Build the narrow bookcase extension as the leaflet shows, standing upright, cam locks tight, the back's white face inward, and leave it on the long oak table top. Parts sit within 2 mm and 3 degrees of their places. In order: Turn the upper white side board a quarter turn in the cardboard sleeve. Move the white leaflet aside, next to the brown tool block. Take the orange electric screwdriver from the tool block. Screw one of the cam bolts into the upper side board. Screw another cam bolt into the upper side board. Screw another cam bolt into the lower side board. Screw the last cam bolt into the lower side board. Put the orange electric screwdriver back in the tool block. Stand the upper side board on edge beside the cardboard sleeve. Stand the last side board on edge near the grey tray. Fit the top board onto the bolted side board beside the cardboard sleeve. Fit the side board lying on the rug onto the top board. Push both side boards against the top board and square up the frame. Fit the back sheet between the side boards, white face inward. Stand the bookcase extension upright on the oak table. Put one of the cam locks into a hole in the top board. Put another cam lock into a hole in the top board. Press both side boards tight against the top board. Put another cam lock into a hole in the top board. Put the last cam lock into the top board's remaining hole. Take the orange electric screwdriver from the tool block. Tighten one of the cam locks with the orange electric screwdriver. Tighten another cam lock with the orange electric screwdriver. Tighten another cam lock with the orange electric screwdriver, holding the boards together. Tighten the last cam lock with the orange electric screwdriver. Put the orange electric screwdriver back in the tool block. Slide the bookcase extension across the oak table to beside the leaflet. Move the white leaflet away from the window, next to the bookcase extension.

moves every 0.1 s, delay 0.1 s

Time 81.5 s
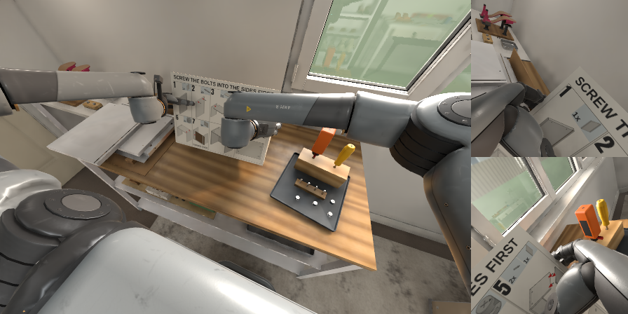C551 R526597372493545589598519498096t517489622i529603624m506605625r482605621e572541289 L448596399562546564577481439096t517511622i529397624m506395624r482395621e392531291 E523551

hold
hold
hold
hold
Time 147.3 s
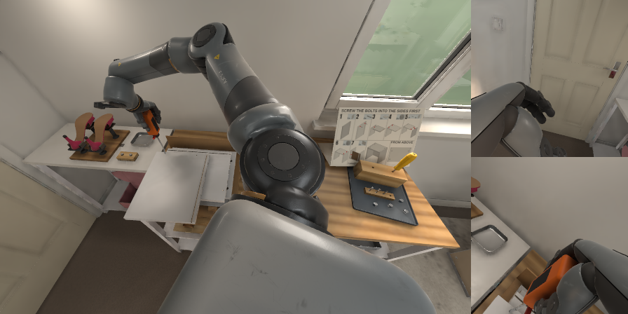C549 R410614395500600499500501600036t518521624i526573625m506573624r486566621e491535350 L377588243473571566592500538049t517486624i527420625m506420625r484419621e419535136 E436549

hold
hold
hold
hold
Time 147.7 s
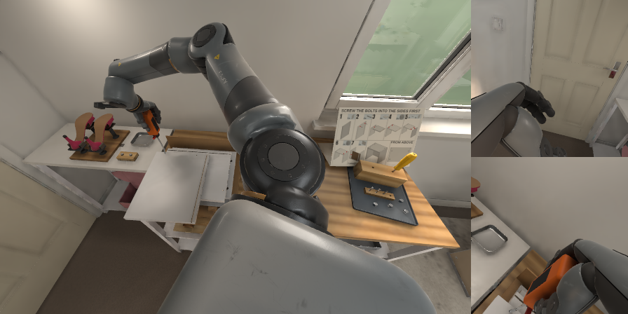C549 R410614395500600499500501600036t518521624i526573625m506573624r486566621e491535350 L377588243473571566592500538049t517486624i527420625m506420625r484419621e419535136 E436549

hold
hold
Rt504535489m500489497
hold
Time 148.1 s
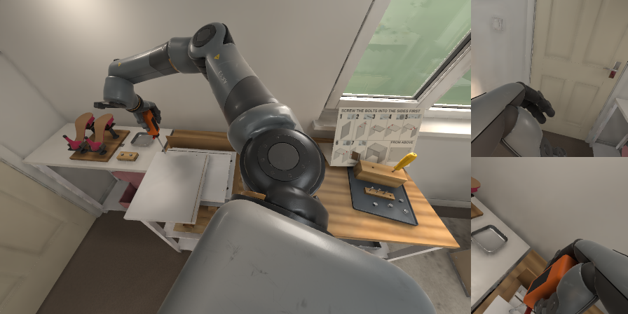C549 R410614395500600499500501600036t518521624i526573625m506573624r486566621e491535350 L377588243473571566592500538049t517486624i527420625m506420625r484419621e419535136 E436549

hold
hold
hold
hold
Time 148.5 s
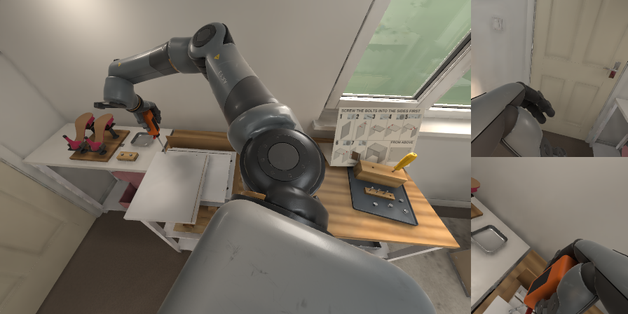C549 R410614395500600499500501600036t516521624i526572625m506573624r486566621e491535350 L377588243473571566592500538049t517486624i527420625m506420625r484419621e419535136 E436549

hold
hold
hold
hold
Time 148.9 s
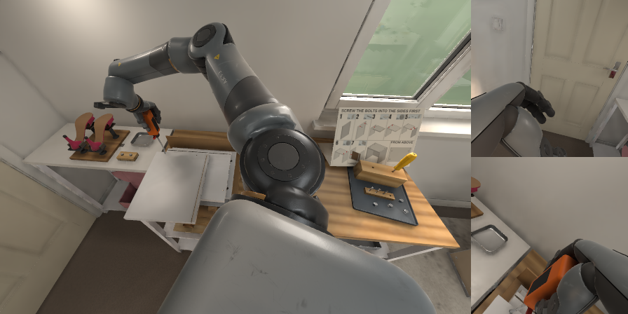C549 R410614395500600499500501600036t516521624i526572625m506573624r486566621e491535350 L377588243473571566592500538049t517486624i527420625m506420625r484419621e419535136 E436549

hold
R500504501500500500500t507535489
hold
R500504500
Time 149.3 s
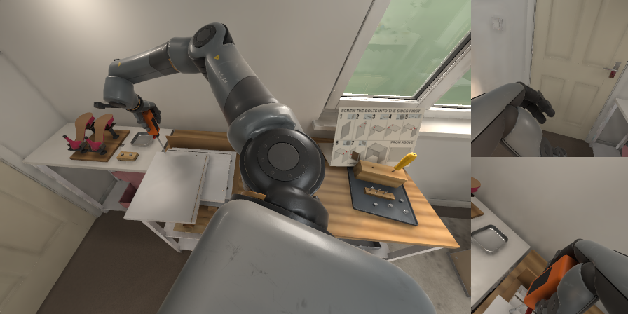C549 R410614395500600499500501600036t516520624i526572625m506573624r486566621e491535350 L377588243473571566592500538049t517486624i527420625m506420625r484419621e418535136 E436549

hold
R500503499
hold
hold
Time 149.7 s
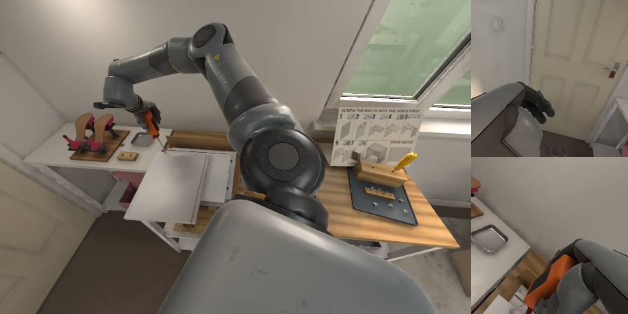C549 R410614395500600499500501600036t517520624i526572625m506573624r486566621e491535350 L377588243473571566592500538049t517486624i527420625m506420625r484419621e419535136 E436549

hold
R500504501
hold
hold
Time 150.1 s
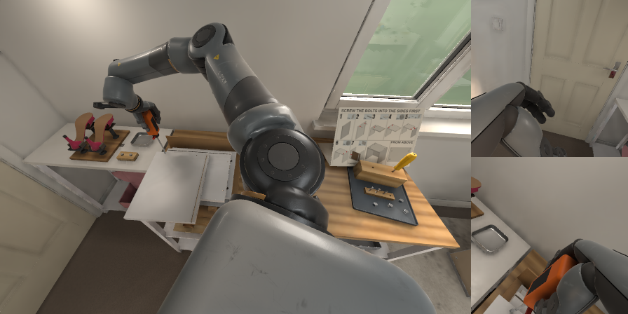C549 R410614395500600499500501600036t517520624i526572625m506573624r486566621e491535350 L377588243473571566592500538049t517486624i527420625m506420625r484419621e418535136 E436549

hold
hold
hold
hold
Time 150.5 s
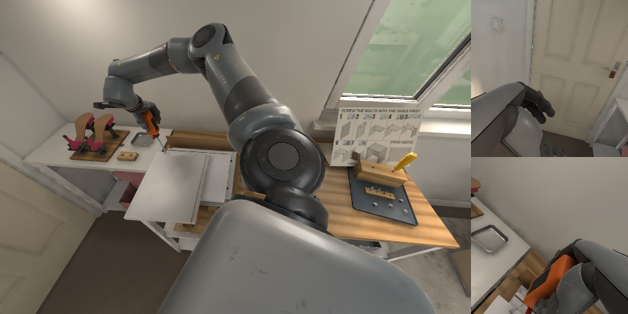C549 R410614395500600499500501600036t517520624i526572625m506573624r486566621e491535350 L377588243473571566592500538049t517486624i527420625m506420625r484419621e419535136 E436549

hold
hold
hold
hold
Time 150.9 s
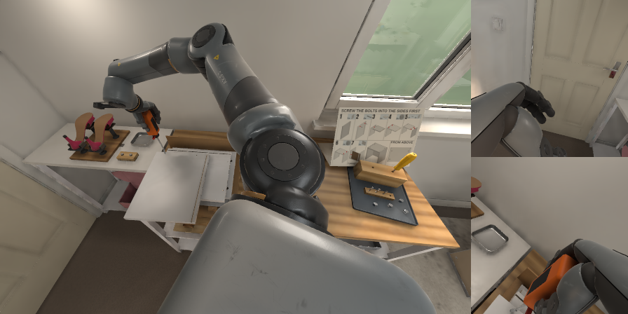C549 R410614395500600499500501600036t517520624i526572625m506573624r486566621e491535350 L377588243473571566592500538049t517486624i527420625m506420625r484419621e419535136 E436549

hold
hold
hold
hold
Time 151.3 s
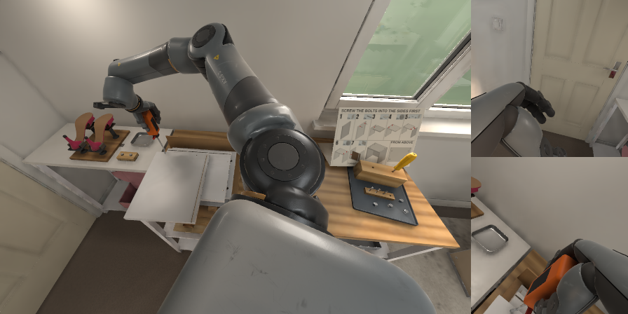C549 R410614395500600499500501600036t517520624i526572625m506573624r486566621e491535350 L377588243473571566592500538049t517486624i527420625m506420625r484419621e419535136 E436549

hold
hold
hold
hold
